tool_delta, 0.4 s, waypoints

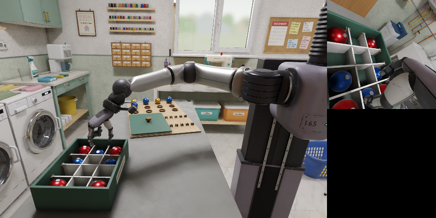R -216 327 562, 0 100 0, -82 0 -57, 34, tips 13 8 104, 12 71 106, 5 36 62, -8 34 56. Base. Camera 1315, 1 34 94, 100 -2 0

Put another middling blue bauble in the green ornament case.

R500500500499500499501t500499500i500500500m500500500r500500500 B473496501
